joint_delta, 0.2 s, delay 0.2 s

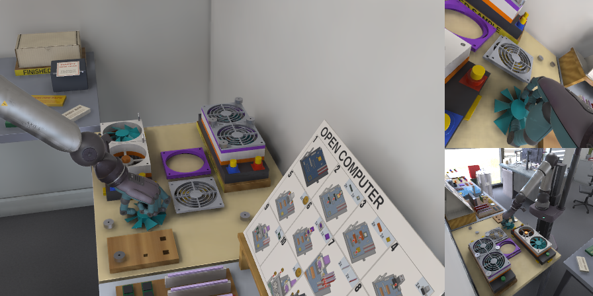R joints -33 15 -38 121 -2 11 19, 502 -28 10, 0 0 -100, 95 -31 0, 28, tips 16 17 107, 16 77 108, 6 43 75, -10 40 66, -21 39 59. Torso joints 501. Base. Camera 245 -1001 848, 36 76 -54, 91 -41 2

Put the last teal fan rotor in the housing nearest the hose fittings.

R501502502500501498500500t500500500i500500500m500500500r500501499l500500499 B500500500
